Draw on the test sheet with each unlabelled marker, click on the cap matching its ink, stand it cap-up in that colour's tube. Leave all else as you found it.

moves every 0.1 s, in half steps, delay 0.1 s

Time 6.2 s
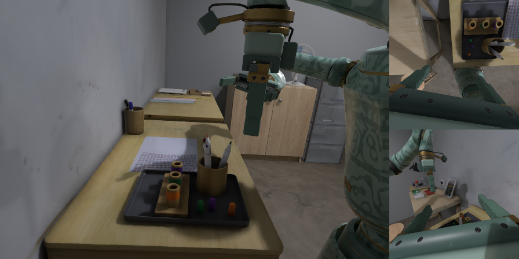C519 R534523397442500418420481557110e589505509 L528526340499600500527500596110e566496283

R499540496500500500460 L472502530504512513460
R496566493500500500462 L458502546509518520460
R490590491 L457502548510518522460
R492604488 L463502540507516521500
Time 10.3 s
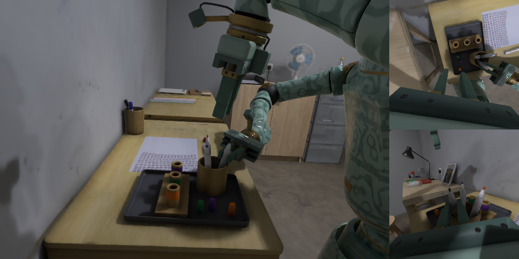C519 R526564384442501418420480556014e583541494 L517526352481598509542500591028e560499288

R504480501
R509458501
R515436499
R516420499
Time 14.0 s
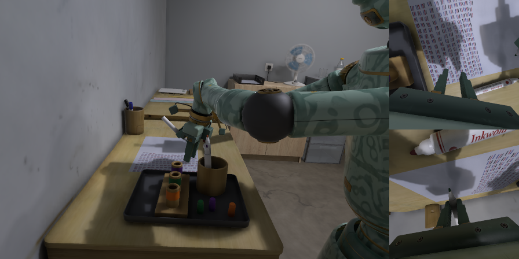C519 R492577457422562497505501400014e594553500 L504582421481598508542500591028e538525348

R503516497499500503500 L501518497501500502500
R503522497 L502522499
R502520499 L502520499
R501514504 L502512499
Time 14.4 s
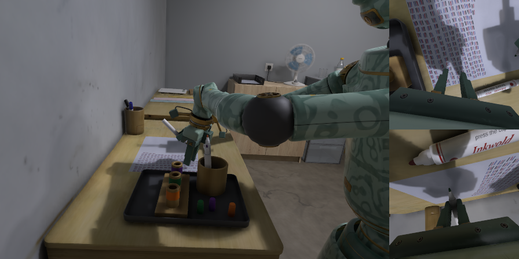C519 R492581456421561496505500400014e595556500 L504586421480598509542500591028e538528347

R501508510
R500502525
R500502538
R498500543e511486526
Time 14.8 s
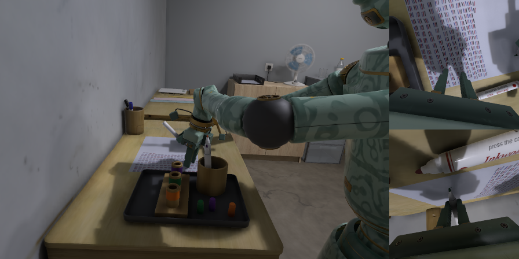C519 R492583460421561496505500400014e597555502 L504587421480598509542500591028e538528347

R500500542
R500498532
R500492519 L502502499
R499476509 L500488500
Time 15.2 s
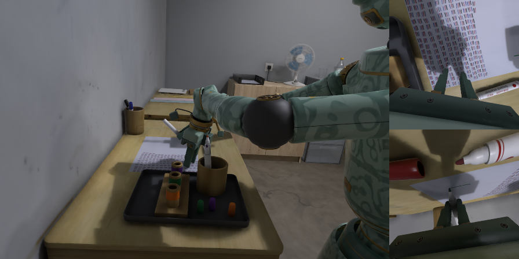C519 R492583468421561496505500400014e599553506 L504587421480598509542501591028e538528347

R501464502 L500474500
R502470499 L502468499
R502482499 L502474499
hold
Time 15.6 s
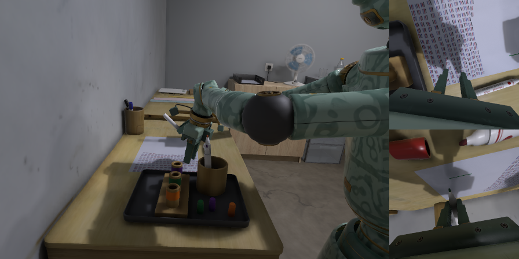C519 R492577469421561496505500400014e598551507 L504582421480598509543500591028e537525347

L500496500
hold
hold
R501498496503496501500 L502490499
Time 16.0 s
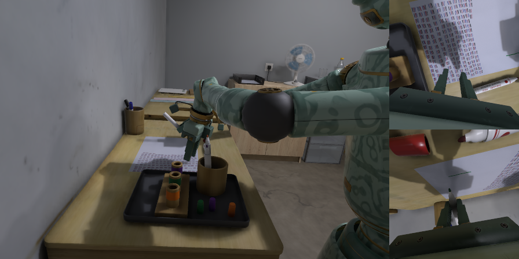C519 R492577469421561496505500400014e598551507 L504581421480598509542500591028e537525347

R501496491510490503500 L502480499
R504492480522478507500 L500456500
R506488466535464511500 L500434500
R508486455549450515500 L499420498
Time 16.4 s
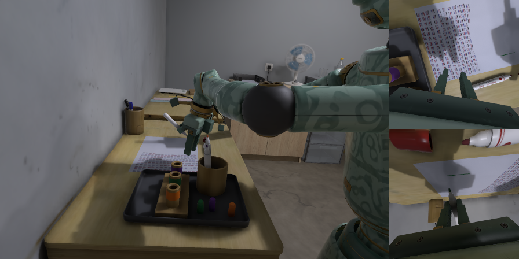C519 R492575464419558493521517404014e598549508 L504572421480598509542500591028e537520347

R511484446560442520500e495472510 L501414497
R510482442565440524500 L502416493500498500500
R509482440568440526500 L503424484501496502500
R511482439569442529500 L504444461499492504500
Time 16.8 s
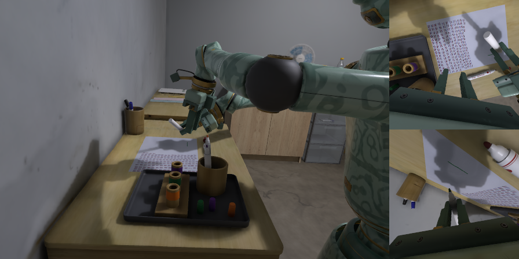C519 R494572452415550481550564441014e596544509 L504554419479597509541500591028e537509345

R510482442568446532500 L507462434500486506500
R511480439568448534500 L509474408501480508500
R511480439569450536500 L512480391501478510500e513488396
R510480442570452540500e478468493 L513482384500476513500e523492393
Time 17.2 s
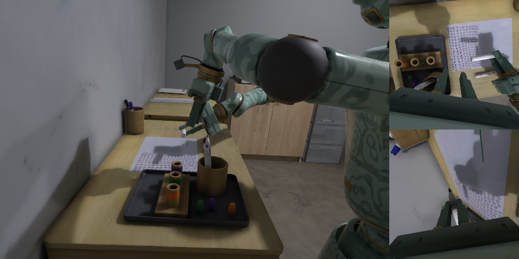C519 R496568438413540470541591503014e593538509 L506548401472596507528502596028e539504327

R510482442571454541500 L513482382500476513500
R512480441570458544500 L513482382502476512500
R512480441570460546500 L513484384504476511500
R510480442569462548500 L512490397501478510500
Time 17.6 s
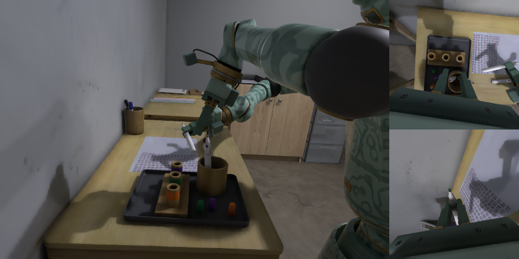C519 R499564425413529460499580560014e588532506 L509544375462592503510501599028e548503304

R511482444569466548500 L511498414501482508500
R511482444570468550500 L507522441502488506500
R511480444566470552500e473466469 L505546465501492504500
R509484451556476547500 L504566486
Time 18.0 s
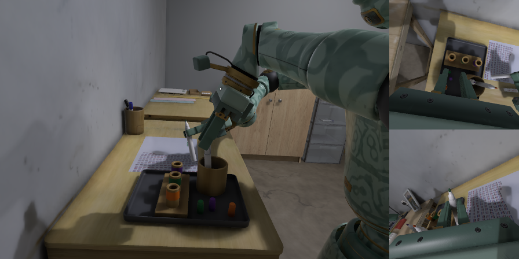C519 R501560413415518451458531585014e582526500 L510549361457590500500500600028e555507292

R508488461544482538500 L501576497
R507490477530490526500 L502578499
R504494488515496512500 L502574499
R501496496506498504500 L502560499
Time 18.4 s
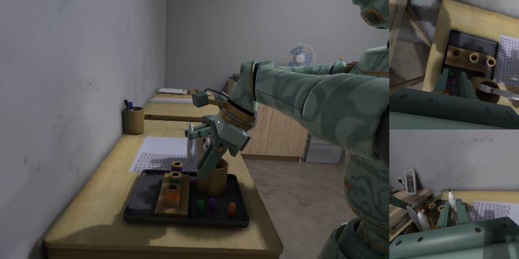C519 R502558407416513447447501585014e579523496 L510566361457590500500500600028e555515292

R500498500 L502544499
L502522499
L502506499
hold
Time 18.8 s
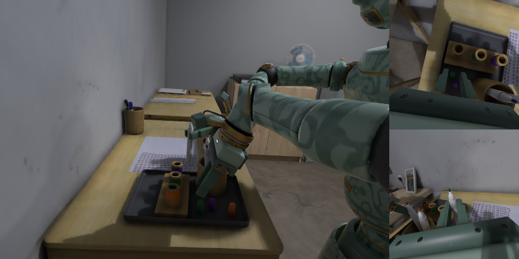C519 R502558407416513447447500585014e579522496 L510572361457590500500500600028e555518292

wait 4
L501502502
L501508504
L503526503
L503542501
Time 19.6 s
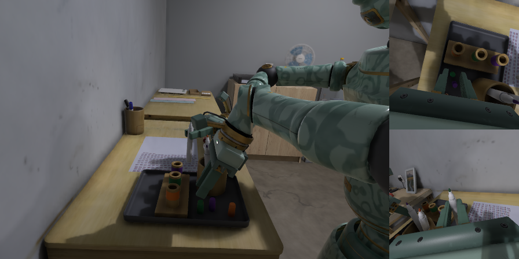C519 R502558407416513447447500585014e579522496 L510574362457590500500500600028e555519292

L500542500
L500532500
L503516501
L503506501
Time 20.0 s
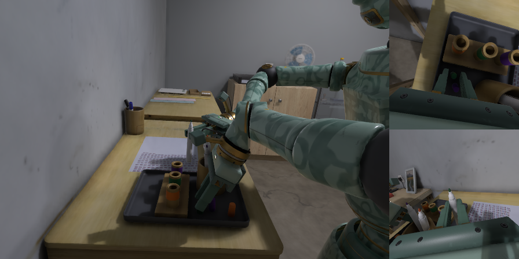C519 R502558407416513447447500585014e579522496 L510582362457590500500500600028e554522293

hold
L502498499
L502498499500500500472
hold
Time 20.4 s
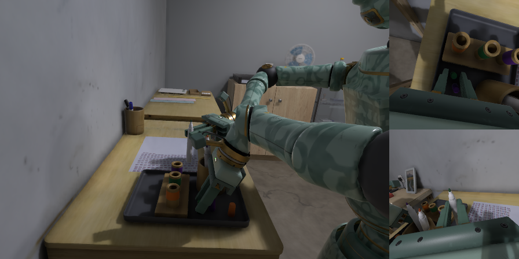C519 R502558407416513447447500585014e579522496 L511583362457590500500500600028e554523293

L500498500
hold
hold
hold
L502492499
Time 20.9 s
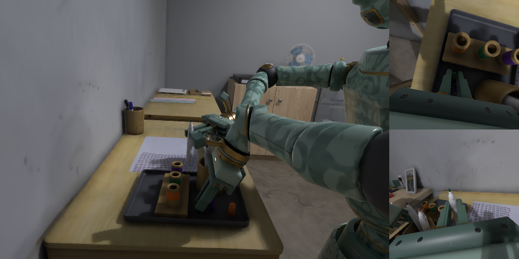C519 R502558407416513447447500585014e579522496 L510583362457590500500500600013e554523293

L502480499
L500458500
L503440501
L513432506
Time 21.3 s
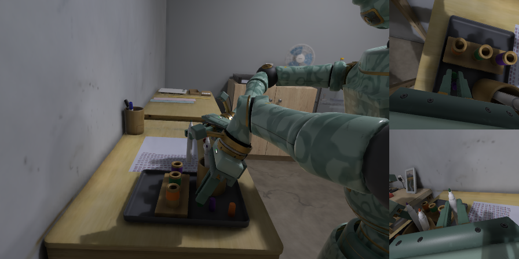C519 R502558407416513447447500585014e579522496 L511574362457590500500500600013e555519292

L526430514
L546424535500498500500
L559420556500496500500e470438548
L552418578498496501500
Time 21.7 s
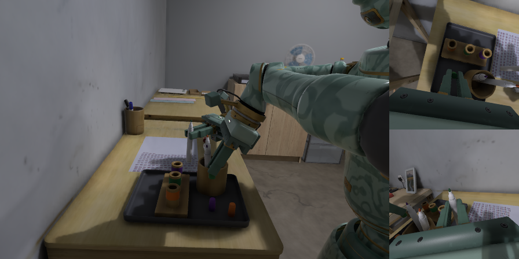C519 R502558407416513447447500585014e579522496 L520558369457590500499500600013e551509297

L535422590497496499500
L505434597497496499500
L478446598500496500500
L457456597500496500500
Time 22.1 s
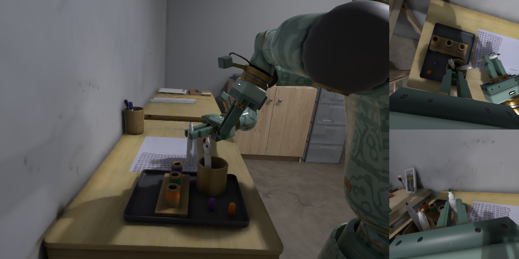C519 R502558407416513447447500585014e579522496 L521543389457590496495502600013e543495319

L443464593501496502500
L436476581501496502500
L435486564
L446496539e491522543
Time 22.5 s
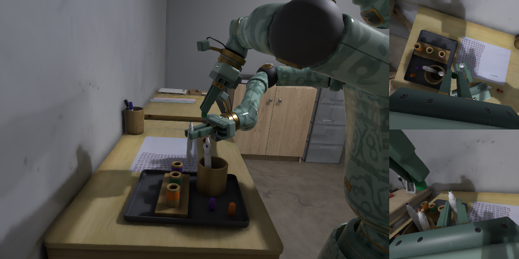C519 R502558407416513447447500585014e579522496 L508537407457590494492503600013e540493338

L461502517501500502500e493522523
L480504505
L494502500
hold
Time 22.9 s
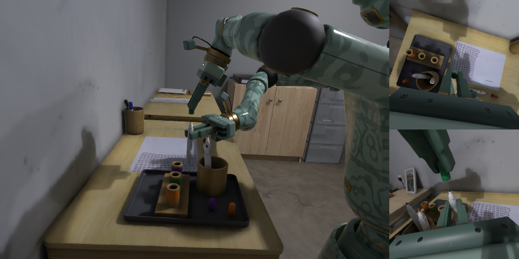C519 R502558407416513447447500585014e579522496 L503538410457590494492502600013e539496342

hold
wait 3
L502504499
L502512499
L504518499
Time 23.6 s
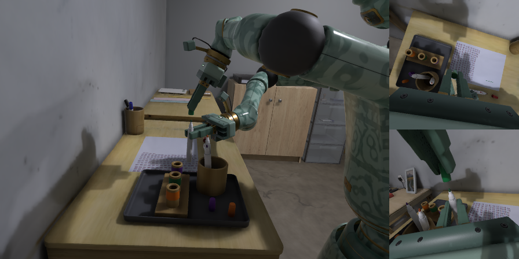C519 R502558407416513447447500585014e579522496 L503539410457590494492502600013e539496341

L504524499
L501528497
L501532497
L502530499501500502500
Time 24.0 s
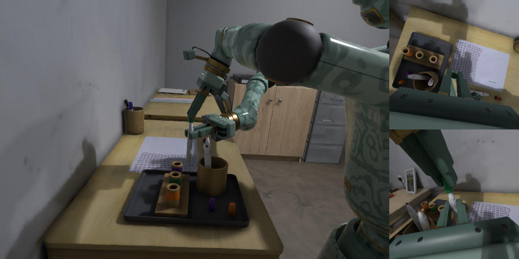C519 R502558407416513447447500585014e579522496 L503546409457590494492503600013e538500341

L502528499
L502524499
L501524497
L501526497
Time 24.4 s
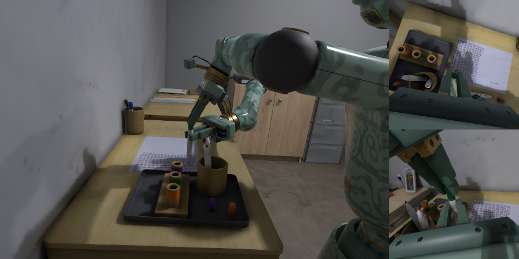C519 R502560407416515447447500585014e579522495 L503550409455589495492502600013e538502340

L501528497
L501526497
L501522497
L501512497
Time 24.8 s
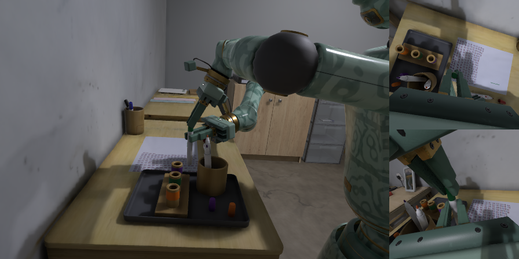C519 R502560407416516447447500585014e579522495 L503550409455589495492502600013e538503340

L503502497
L504502499
L502504499
hold
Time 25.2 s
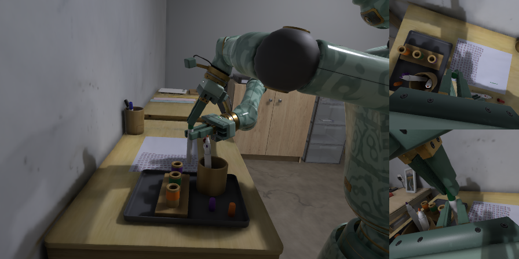C519 R502558407416514447447500585014e579522495 L503548409455589495492502600013e538502340

hold
hold
R503496501499500503522
hold
hold
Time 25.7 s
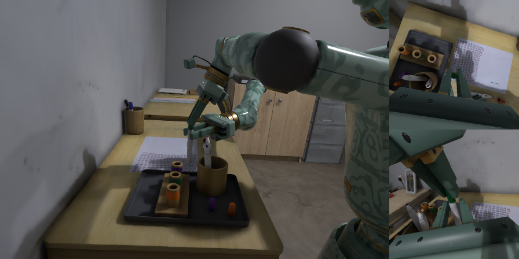C519 R502558407416513447447500585036e579522496 L503550409456590494492502600013e538502340

hold
R506502500 L502496499
R512500504 L502494499
R523498513 L499482492500502500500
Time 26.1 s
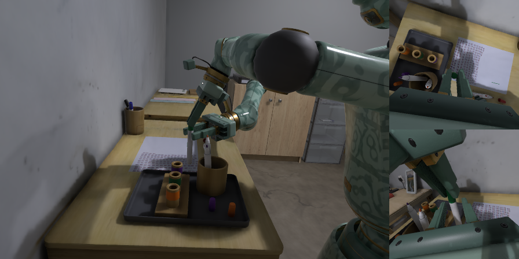C519 R503558407416513447447500585036e580522496 L503549409456590495492502600013e538502340

R542494524 L497458478502508499500
R557488519502502499500 L491438455501520497500
R565482499504506501500 L484428427501532497500
R569482468509510501500e489488485 L479436406501538497500
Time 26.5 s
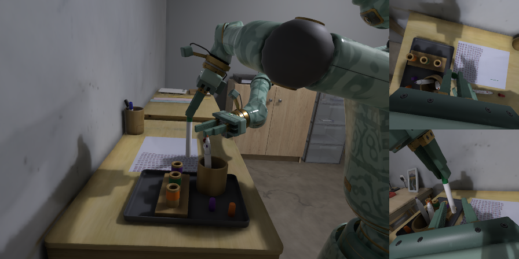C519 R514556411415513449449499586036e583521502 L501538400457590502507501600013e540499328

R572484438513518500500e466502444 L475456394501542497500
R560496414517522501500 L477482400500542500500
R537512403519524500500 L482504415501536502500
R511520408517522501500 L486516441501524502500
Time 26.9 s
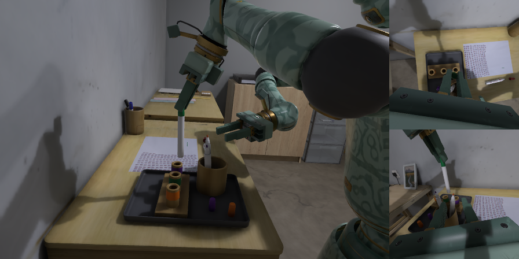C519 R526555394408518464462489592036e575526484 L496533379460590516536500593013e546505307

R490520425513518500500 L494516468500512500500
R482514453508512499500 L501508489500504500500
R488508477 L502502499
R495502491
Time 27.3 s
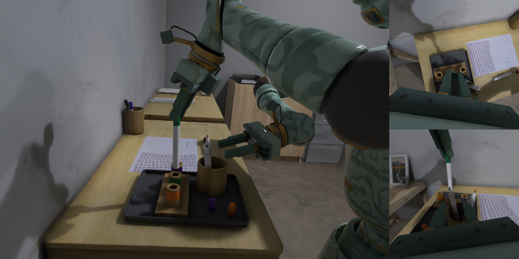C519 R523558382405520475471482594036e572532468 L495535374461590518542500591013e548508302

R497500499500500500500
hold
hold
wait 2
L502504499501502502500
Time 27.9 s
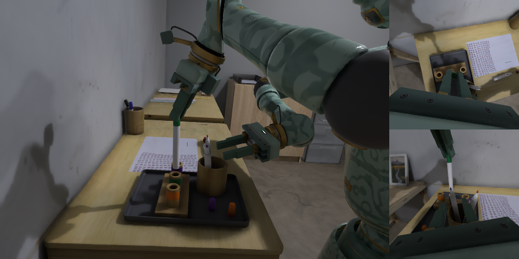C519 R523558382405520475471482594036e572532468 L495535374461590518542500591013e548508303

L503510501
L503516501499500503500
L503520501
L501526502501500502500
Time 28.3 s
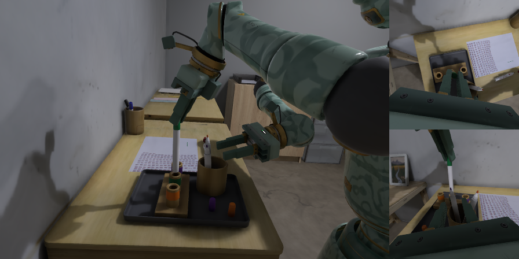C519 R523558382405520475471482594036e572532468 L495539375460590518542501591013e548510302

L502532499
R502500499 L502538499
L502540499
L503534501
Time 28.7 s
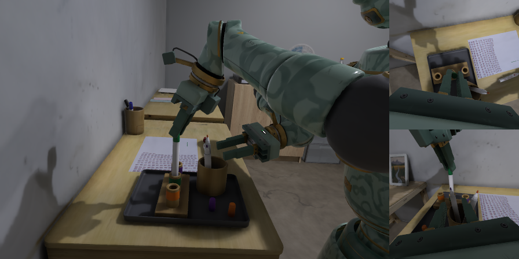C519 R523559382405520475471482594036e572532468 L495547375459590518542501591013e548515301

L503524501
L502514499
L502506499500500500515
L500500500
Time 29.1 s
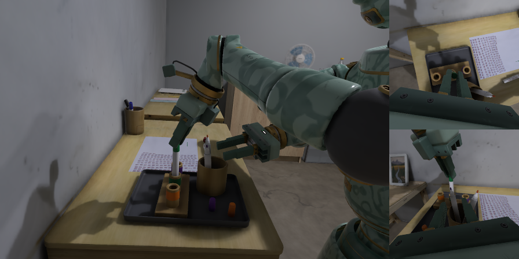C519 R523559382405520475471482594036e572532468 L495551375459590518542501591028e549517300

hold
hold
hold
hold
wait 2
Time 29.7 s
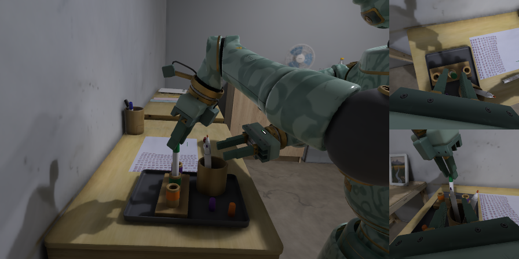C519 R523559382405520475471482594036e572532467 L495551375460590518542500591028e549517300

hold
R496502499 L502494499
R489508498498500501500 L502484499
R478516493496500499500 L500464500
R471520489496500499500e497496484 L500444500
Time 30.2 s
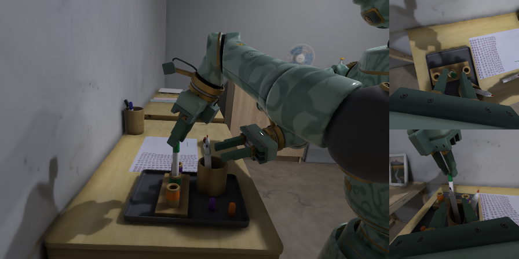C519 R520561381405520475471484594036e572533466 L495547375459590518542501591028e548515301

R467518490497500499500 L503432501
R468510492 L502430499
R479504494 L500448500
R490500497 L500472500
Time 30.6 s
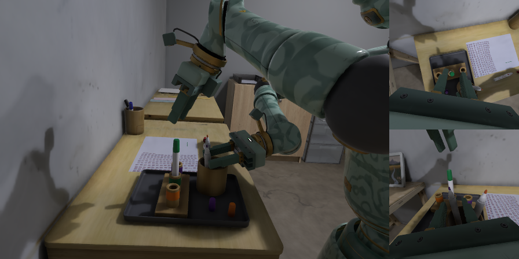C519 R514563379405520474471485595036e571532463 L495534375459590518542500591028e548508302

R497500499 L500488500
hold
hold
R500498500500500500464 L503500501
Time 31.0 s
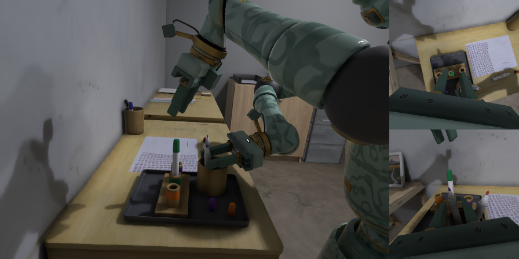C519 R513564379405520474471485595036e571531463 L495532375459590518542501591028e548507303

hold
hold
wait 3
R502492499
R501480497
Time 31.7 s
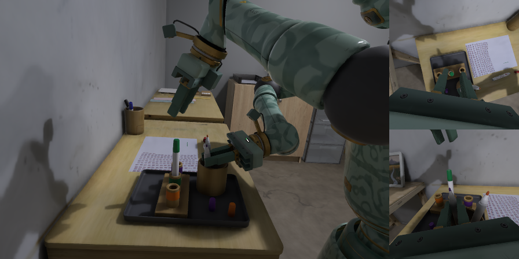C519 R513563379405520474471485595014e571531463 L495533375459590518542501591028e548507303

R496458495
R494436489
R494422487
R494416487498500501500e494452494
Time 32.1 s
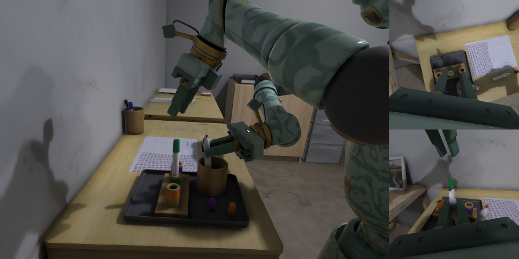C519 R512553378406521474471485595014e570525463 L495533375459590518542501591028e548507303

R502424493496502499500e496458499
R515438501488504496500
R532456521471508489500
R543472540454514482500
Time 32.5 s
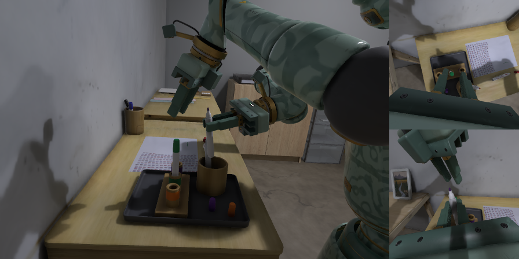C519 R514538377406521475473493596014e570520465 L495533375459590518542501591028e547507303

R534488558437522475500
R517504570425528471500
R498516577420532470500
R488522578418534471500
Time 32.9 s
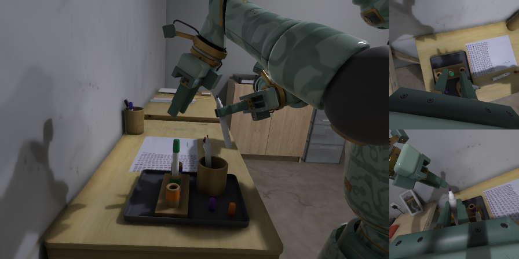C519 R519536390407529478493544589014e574535476 L495533375459590518542501591028e548507303

R484526577418536471500
R484526577420538470500e538564531
R483524575421540472500e538560525 L501502504
R483524575421542474500e540560518 L504510513499500498500
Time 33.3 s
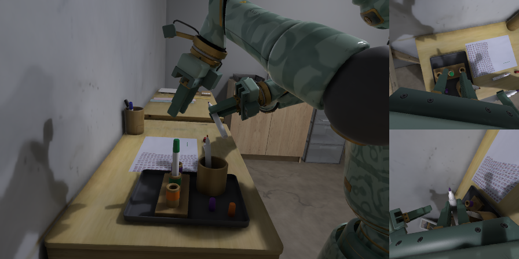C519 R515542408409539483528585544014e582550483 L495532375459590518542501591028e547507303

R483526575421544474500e540558512 L507524533497500497500
R486524577422546476500e537552504 L511538551496500493500
R486524577425548477500e535548499 L515554571497500491500
R483524575425550477500e532544494 L518566585496500489500
